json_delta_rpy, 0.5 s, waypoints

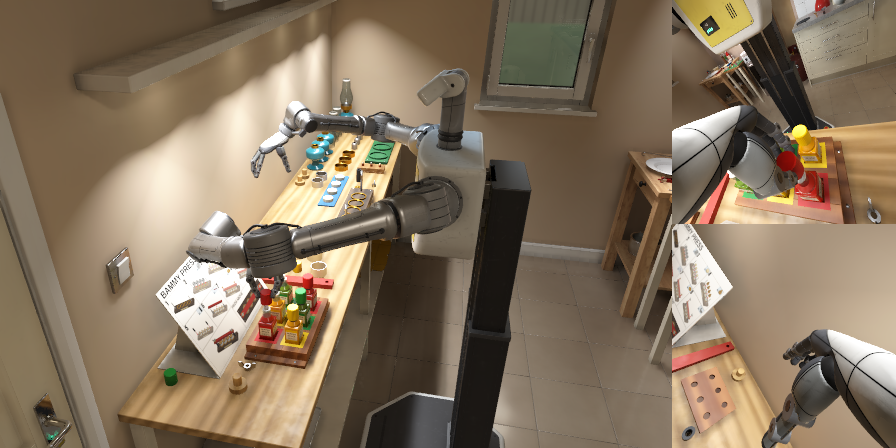R 682 -335 1163, 0 0 -100, 88 48 0, 104, tips 9 -10 133, 25 112 135, 6 113 135, -11 113 131. L 524 218 1033, -6 14 -99, 88 47 1, 23, tips 15 -29 134, 28 -68 136, 8 -70 135, -11 -46 60. Base. Camera 61 1365 1915, 19 -86 -48, -98 -22 0

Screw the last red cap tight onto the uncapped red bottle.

{"right": {"position": {"x": 0.0, "y": 0.5, "z": 0.3}, "rotation": {"roll": 0.0, "pitch": -0.1, "yaw": 0.0}, "ring": {"ring_x": -0.1, "ring_y": 0.0, "ring_z": 0.0}}, "left": {"position": {"x": 0.5, "y": 0.0, "z": -4.5}, "rotation": {"roll": -0.5, "pitch": 0.2, "yaw": 0.0}, "grip": 0.08, "thumb": {"thumb_x": 4.0, "thumb_y": -27.0, "thumb_z": -9.0}, "index": {"index_x": -4.0, "index_y": 16.0, "index_z": -6.0}, "middle": {"middle_x": -1.7, "middle_y": 10.9, "middle_z": -4.1}, "ring": {"ring_x": 0.0, "ring_y": -1.0, "ring_z": 0.0}}}
